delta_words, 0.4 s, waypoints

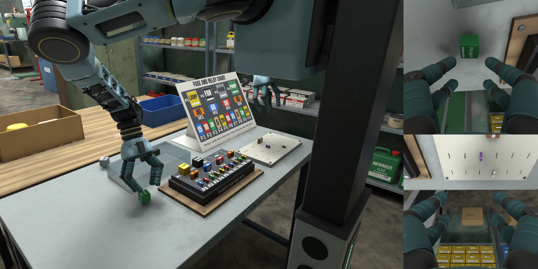R 256 289 977, 25 94 -24, 67 1 74, 59, tips 19 -37 131, 19 38 131, -19 38 131, -19 -38 131. L -158 419 640, 25 91 -32, 79 0 62, 37, tips 19 27 131, 19 -27 131, -19 -27 131, -19 27 131. Base. Camera 491, 0 38 92, 100 0 0

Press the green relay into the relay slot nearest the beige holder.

R right 0 open 1t500500500i500500500m500500500r500500500 L down 12 near 2 tipaway 0 open 1t500500500i500499500m500499500r500500500 B500500500
